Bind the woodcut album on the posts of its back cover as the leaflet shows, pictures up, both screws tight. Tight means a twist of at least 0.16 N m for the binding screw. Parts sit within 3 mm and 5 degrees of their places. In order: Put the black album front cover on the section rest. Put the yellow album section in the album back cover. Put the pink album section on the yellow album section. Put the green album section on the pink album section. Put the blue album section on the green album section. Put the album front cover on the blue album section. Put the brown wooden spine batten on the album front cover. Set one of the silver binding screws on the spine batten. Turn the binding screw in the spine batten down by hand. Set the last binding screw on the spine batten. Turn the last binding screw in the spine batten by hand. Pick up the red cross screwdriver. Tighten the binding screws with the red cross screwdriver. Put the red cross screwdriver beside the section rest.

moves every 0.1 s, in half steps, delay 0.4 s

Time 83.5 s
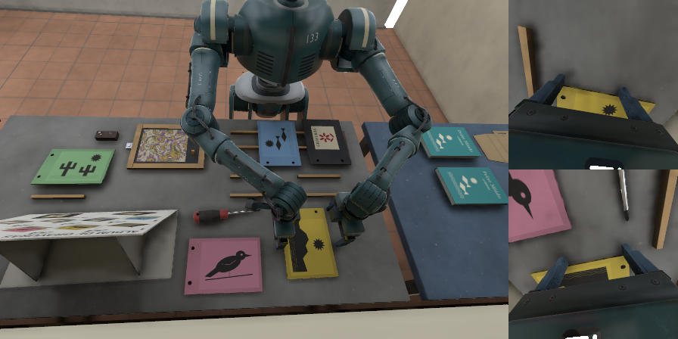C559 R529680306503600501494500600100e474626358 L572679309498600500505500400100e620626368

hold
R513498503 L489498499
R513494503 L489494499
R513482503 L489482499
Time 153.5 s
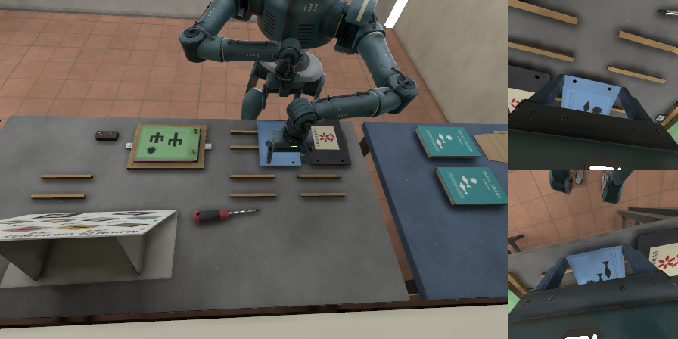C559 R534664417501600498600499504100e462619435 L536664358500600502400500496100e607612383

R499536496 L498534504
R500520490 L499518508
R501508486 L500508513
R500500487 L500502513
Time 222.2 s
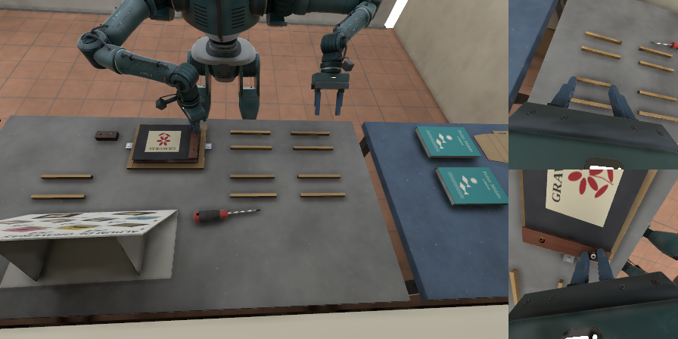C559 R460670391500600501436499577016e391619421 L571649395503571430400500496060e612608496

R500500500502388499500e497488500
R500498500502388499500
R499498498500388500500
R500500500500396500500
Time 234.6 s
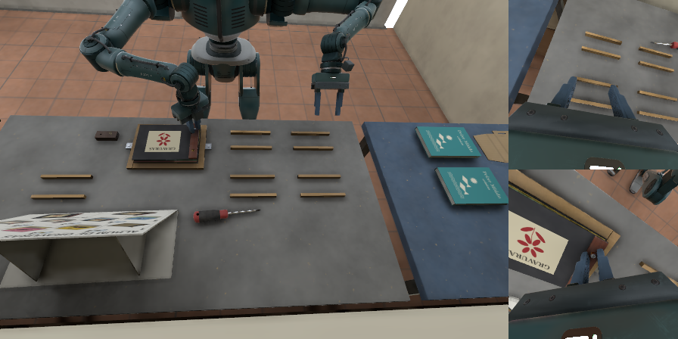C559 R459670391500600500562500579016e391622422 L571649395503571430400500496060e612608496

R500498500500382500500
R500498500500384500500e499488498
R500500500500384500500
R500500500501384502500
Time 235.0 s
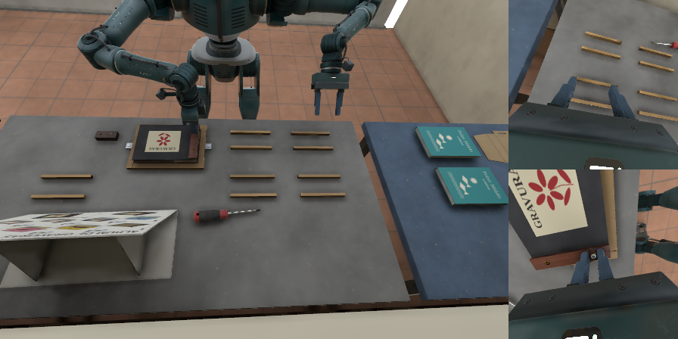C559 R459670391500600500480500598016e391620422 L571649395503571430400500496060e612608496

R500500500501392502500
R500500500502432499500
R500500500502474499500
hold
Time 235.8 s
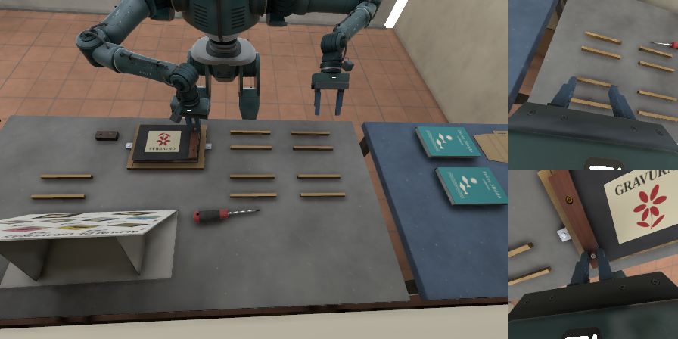C559 R459670391500600501400500508016e391618421 L571649395503571430400500496060e612608496

hold
R500500500500510500500
R500500500500550500500e500500500
R500500500499592498500
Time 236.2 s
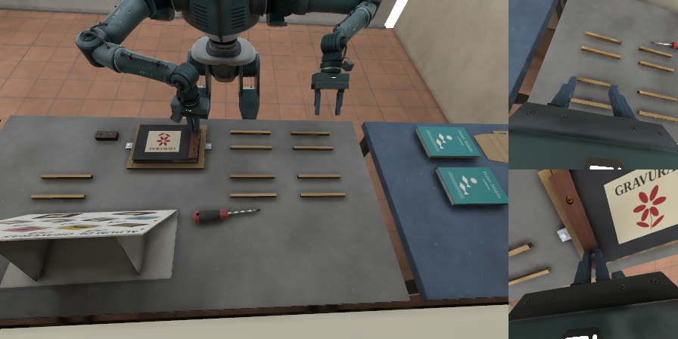C559 R459670391500600500400499508009e391618421 L571649395503571430400500496060e612608496

R500500500499612498500
R500500500500614500500e498504501
R500500500500616500500
R500500500500616500500
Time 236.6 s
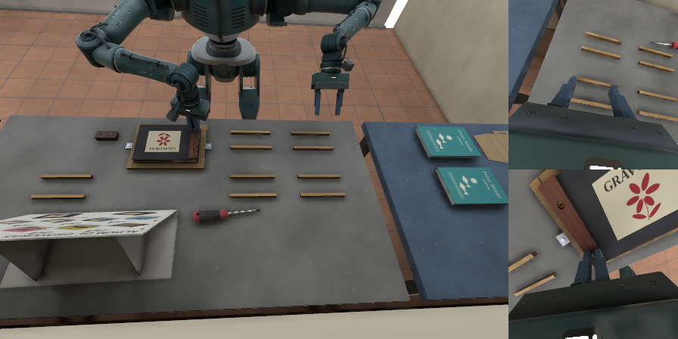C559 R459670391500600501406499533008e391618421 L571649395503571430400500496060e612608496

R500500500500616500500
R500500500498616501500e498504501
R502502499498618501500
R502502499500618500500
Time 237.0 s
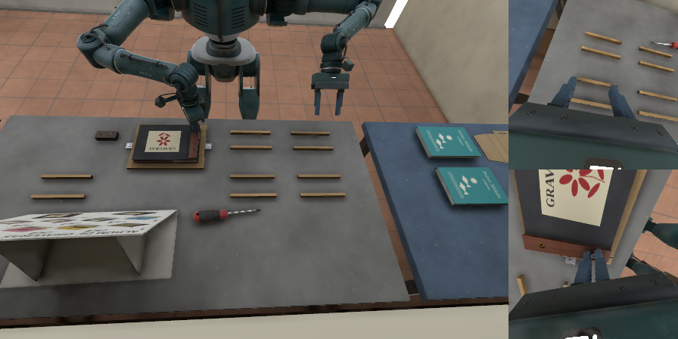C559 R459670391501600501463500593008e391619422 L571649395503571430400500496060e612608496

R502502499499616498500
R502502499497616500500e498504501
R500502500500616500500
R500502500500616500500
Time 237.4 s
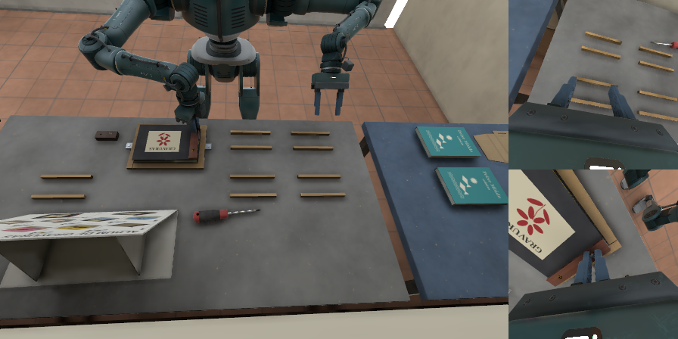C559 R459670391500600500547500588008e391621422 L571649395503571430400500496060e612608496

R500502500500616500500
R500502500498618501500
R500502500498618501500
R500502500499616498500e501510502
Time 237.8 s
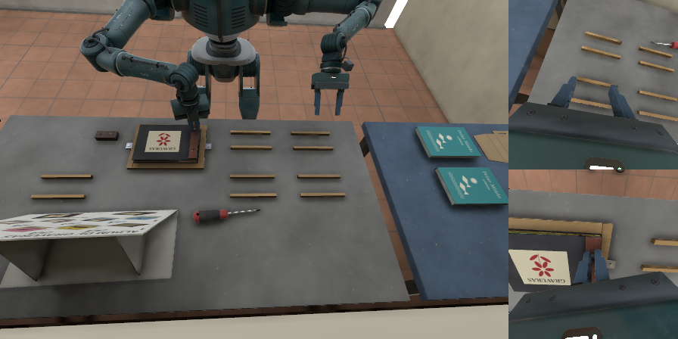C559 R459670391500600500595500532008e391623422 L571649395503571430400500496060e612608496

R500502500499616498500
R500502500500616500500
R500500500500618500500
R500500500498610501500e504510502
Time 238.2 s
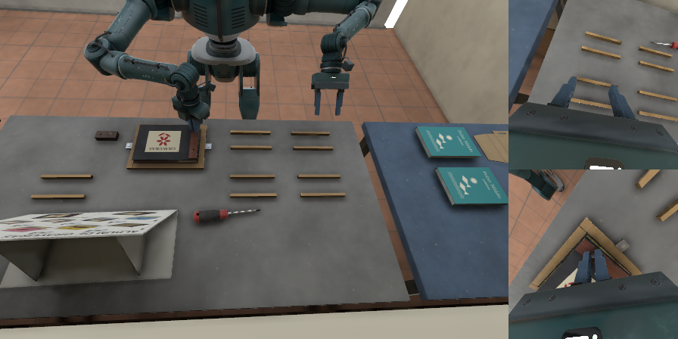C559 R459670391500600500585500448008e392626422 L571649395503571430400500496060e612608496

R500500500498570501500
hold
R500500500500504500500
hold
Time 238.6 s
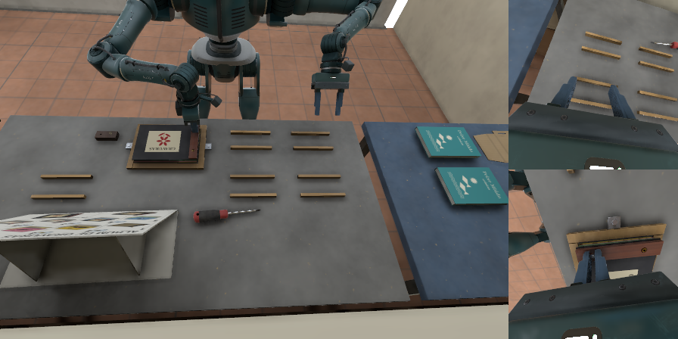C559 R459670391500600500506500400009e393629423 L571649395503571430400500496060e612608496

R500500500500500500514
hold
hold
hold
hold
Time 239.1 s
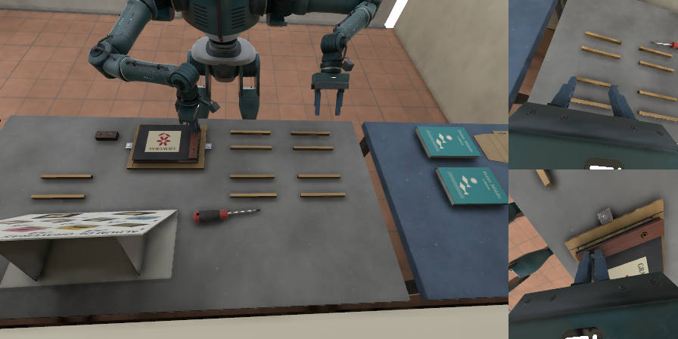C559 R459670391500600500485500401008e393629423 L571649395503571430400500496060e612608496

R500494500
R500488500500498500500
R494478499500492500500
R483472498500480500500
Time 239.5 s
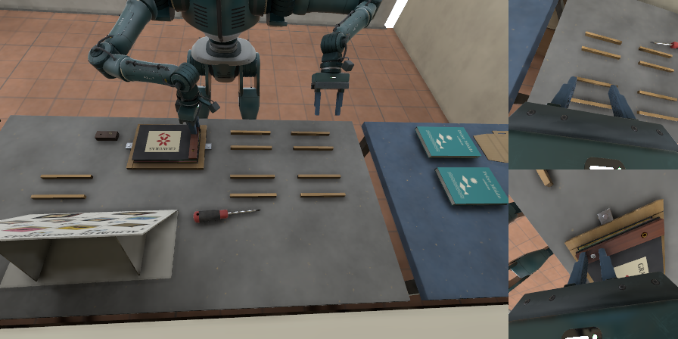C559 R459670391500600500485500401022e393629423 L571649395503571430400500496060e612608496

R463476496502454499500
R448486496502430499500
R437496495500416500500
R431502495500408500500
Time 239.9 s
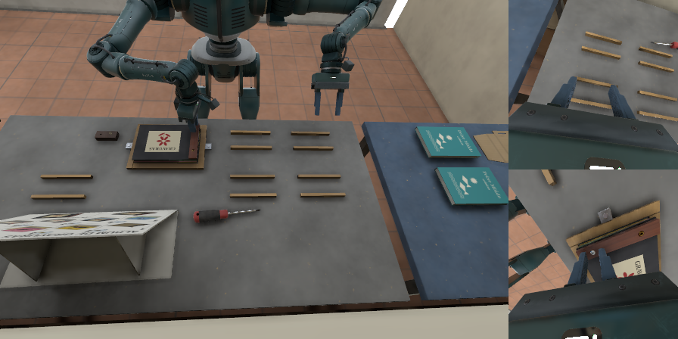C559 R459667391500600500490500401022e393628423 L571649395503571430400500496060e612608496

R428504494503406500500e445482527
R428502494503406500500 L500500500499502498500
R429502496500404500500
R431502495500404500500
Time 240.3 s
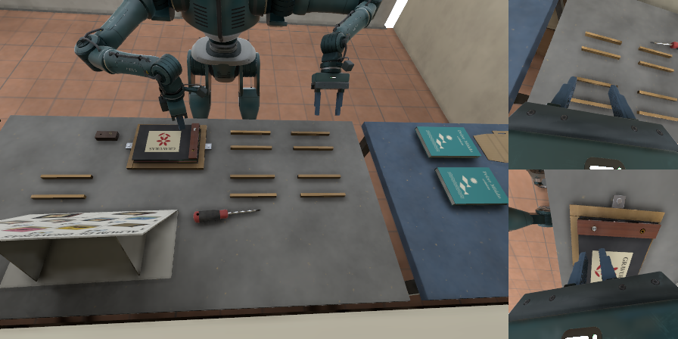C559 R447664390500600500541500409022e385625426 L571649395503571430400500496060e612608496

R430502493501404502500
R430502493502404499500
R428502494502406499500
R428502494500406500500 L502500499498500501500
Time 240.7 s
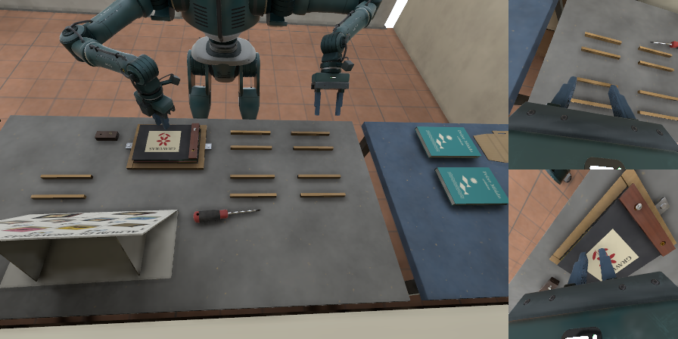C559 R431665390500600500591500458022e373623432 L571649395503571429400500497060e612608496

R429502496500404500500
R431504495500404500500e468484534
R430504493500404500500
R430502493500406500500
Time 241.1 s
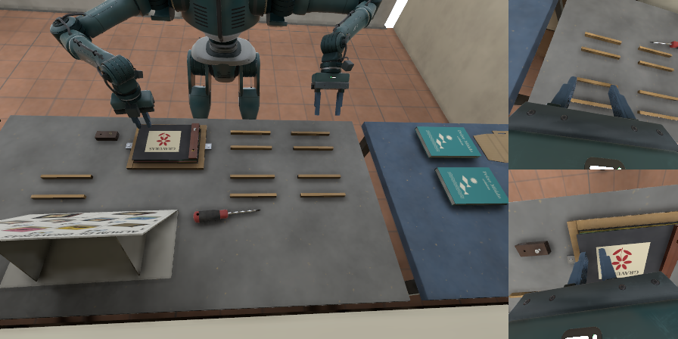C559 R416665388501600500596499526022e364621440 L571649395503571429400500497060e612608496

R431502495500408500500
R435502497500412500500
R451500497500432500500
R466500497500456500500
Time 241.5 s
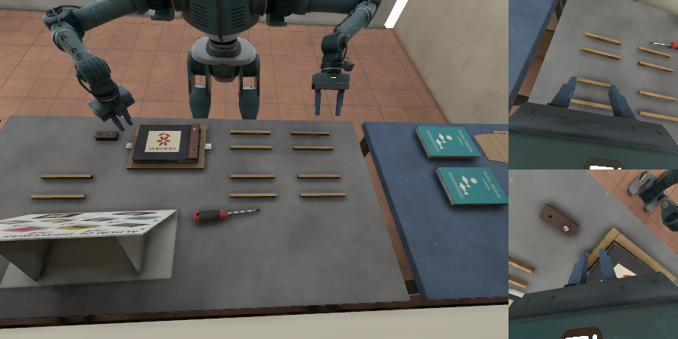C559 R401666387501600500556499583022e358618447 L571649395502570429400500497060e612608497

R483500498500476500500
hold
hold
hold
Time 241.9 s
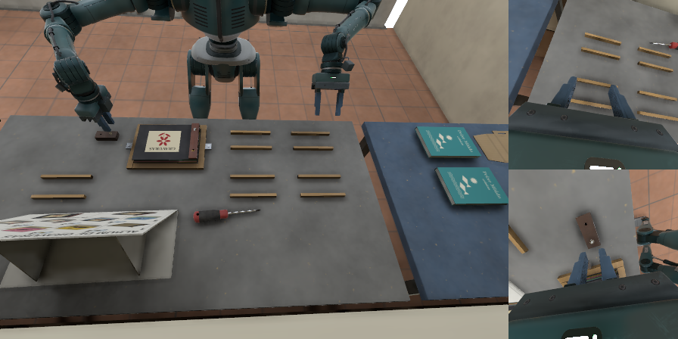C559 R389666387501600500503500600022e354617453 L571649395502570429400500497060e612608497

R500506500
R500512500
R498520501500500503500
R497526503
R497528503
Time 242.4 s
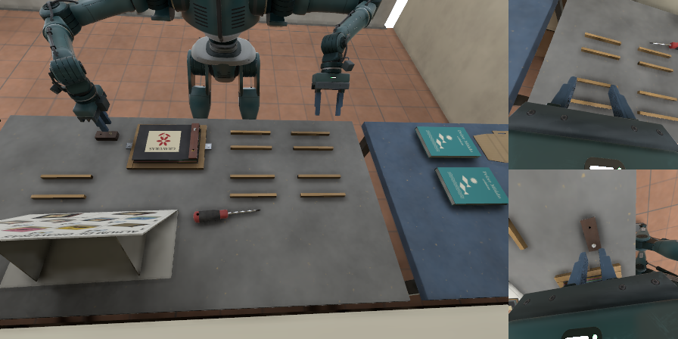C559 R387666387501600500496500600022e353617453 L571649395502570429400500497060e612608497

R497524503
R498520501
R500516500
R500510500
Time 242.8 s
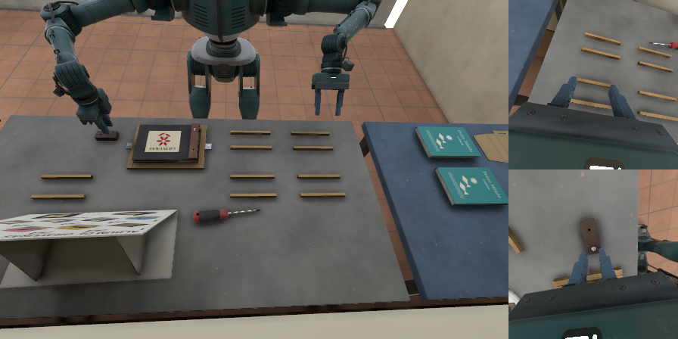C559 R387670387500600500496500600022e353618454 L571649395502570429400500497060e612608497

R500506500
hold
hold
R500500500500502500478
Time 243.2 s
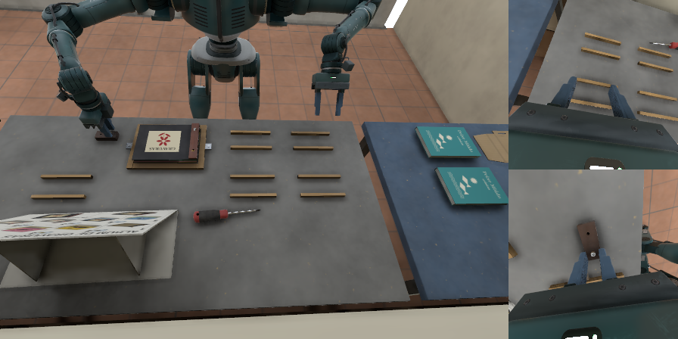C559 R386675387500600500496500600022e353619454 L571649395502570429400500497060e612608497

hold
hold
hold
hold
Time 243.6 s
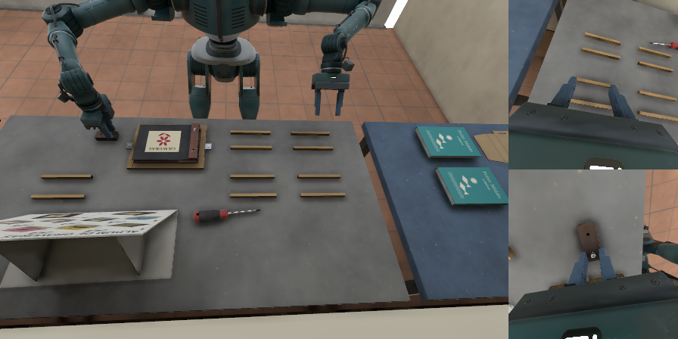C559 R386676387500600500496500600022e353620454 L571649395502570429400500497060e612608497

hold
R502496499
R502492499
R500484500
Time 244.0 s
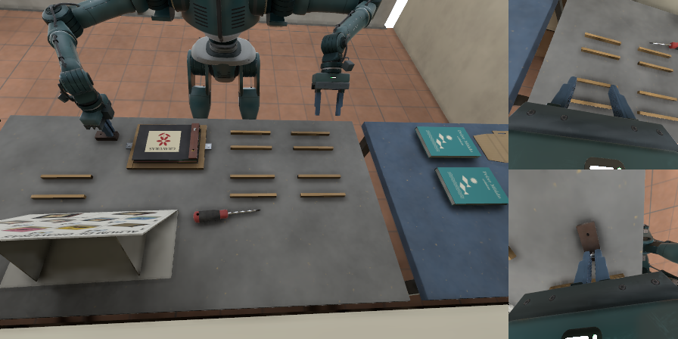C559 R386676387500600500497500600008e353620454 L571649395502570429400500497060e612608497

R500476500
R502462499
R509454498
R531458493e512484477
R557470487
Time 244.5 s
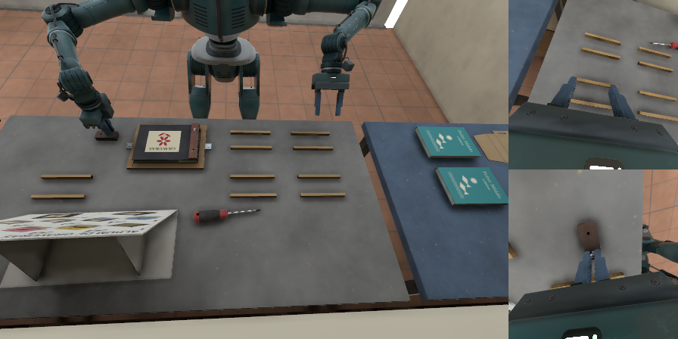C559 R387674387500600500497500600008e353619454 L571649395502570429400500497060e612608497

R580484481
R595496476
R602500476
R603502477
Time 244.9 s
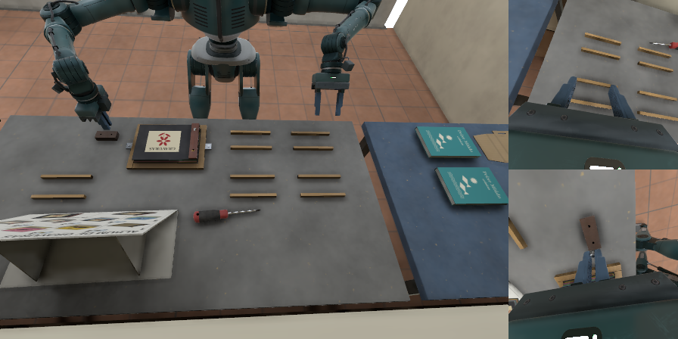C559 R389665386500600500497500600008e354617452 L571649395502570429400500497060e612608497

R603502477
R602502476e568502447
R603502475e572494449
R605500476497498500500e577498452
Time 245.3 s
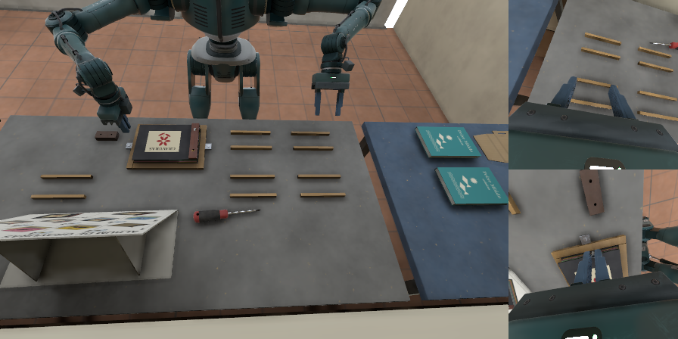C559 R406663382500600500497500600008e364618440 L571649395502570429400500497060e612608497

R603500477e585504456
R603500477e588500462
R600502477e589492466
R592502479e585496474
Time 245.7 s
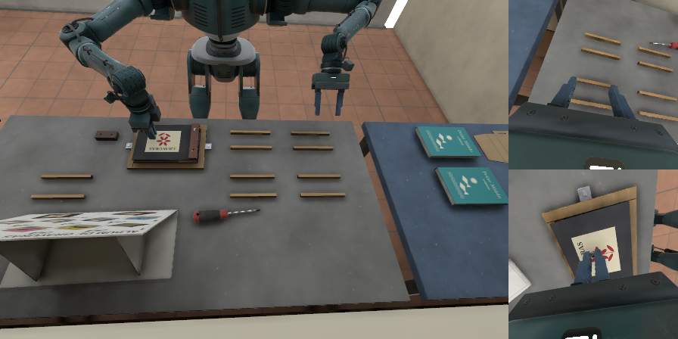C559 R431664376500600501497499600008e378618428 L571649395502570429400500497060e612608497

R570500484e567496484
R545500489
R521500493 L500500500502500499500
L500500500
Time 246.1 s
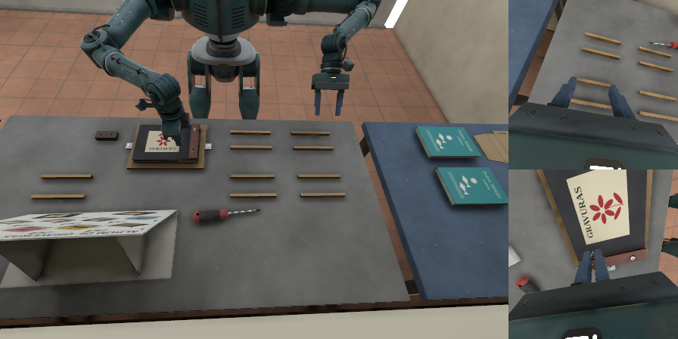C559 R453664371500600500496500600008e397618419 L571649395502570429400500497060e612608497

R500500500
hold
hold
R496502501
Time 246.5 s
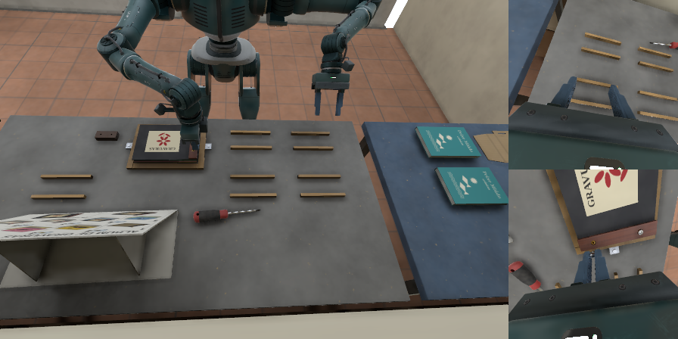C559 R464664368500600500496500600008e408617417 L571649395503571429400500497060e612608497

R493502501
R487504500
R484506503
R486510501
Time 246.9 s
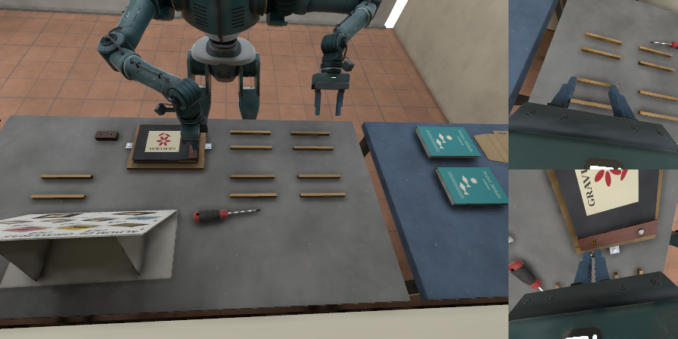C559 R464664368500600500496500600008e408617417 L571649395503571429400500497060e612608496

R491510502
R496508501
R498506501
hold
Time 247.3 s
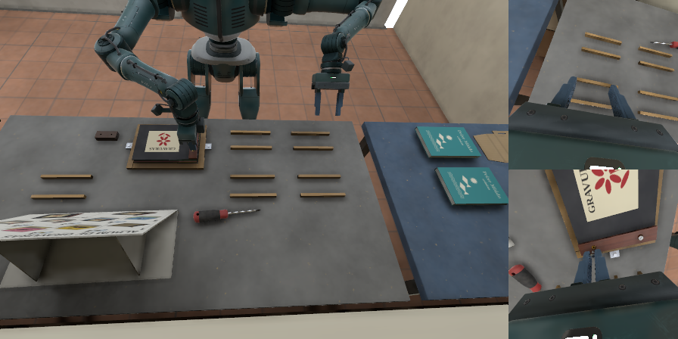C559 R461665369500600500496500600008e405618417 L571649395503571429400500497060e612608496

hold
hold
R499500498
R499502498
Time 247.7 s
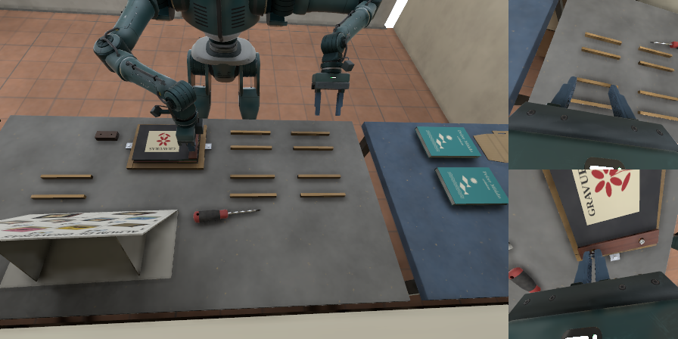C559 R460667369500600500496500600008e404619417 L571649395503571429400500497060e612608496

R500506500
R500508500
R500510500
R500508500
R500510500
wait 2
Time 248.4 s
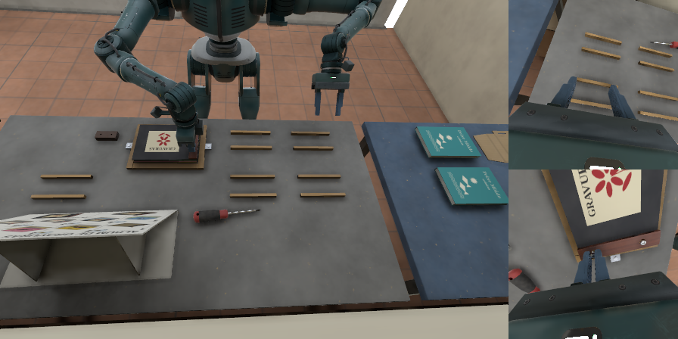C559 R460668369500600500496500600008e404620418 L571649395503571429400500497060e612608496

R500504500
R500498500
hold
R503498500
R503502500
R502506499
R500506500
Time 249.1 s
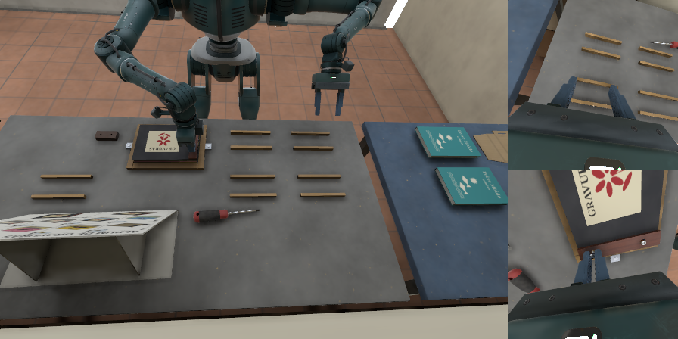C559 R460668369500600500496500600008e404620418 L571649395503571429400500497060e612608496

R500504500
hold
hold
R500502500500462500500
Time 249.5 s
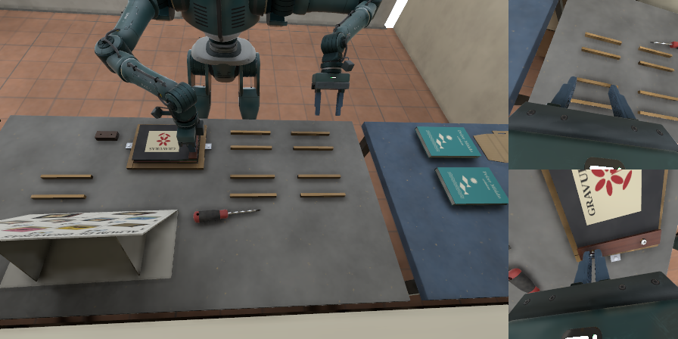C559 R461668369500600500496500600008e405620418 L571649395503571429400500497060e612608496

R500506500502422499500
R500506500502406499500
R500506500500420500500
R500504500498494501500e499494498
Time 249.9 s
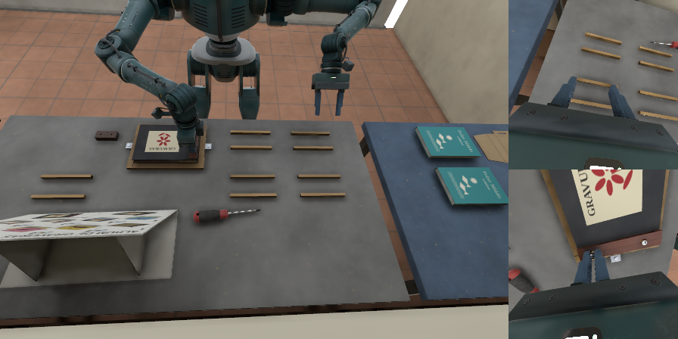C559 R461669369500600500493500600008e404620418 L571649395503571429400500497060e612608496

R499504498500572500500
R502504499500610500500
R500504500498618501500
R500504500498618501500
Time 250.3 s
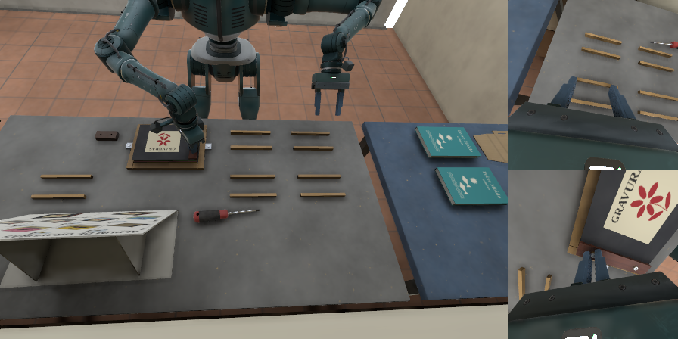C559 R461670369500600500441500580008e404620418 L571649395503571429400500497060e612608496

R500504500499618498500e503510500
R500504500499620498500
R500504500500620500500
R501504502500618500500e503508500
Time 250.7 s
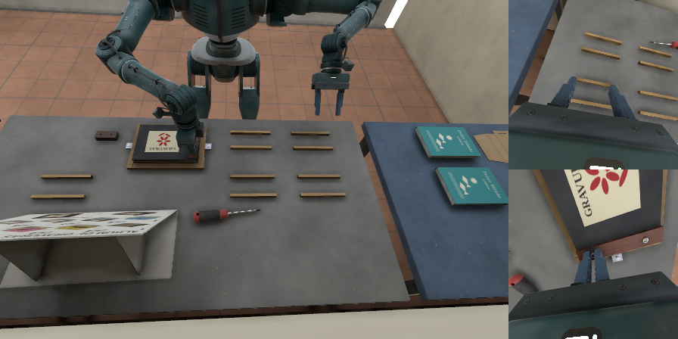C559 R461670369500600500514500599008e404621418 L571649395503571429400500497060e612608496

R501504502500618500500
R501504502500620500500
R501504502500620500500
R503504503497618500500
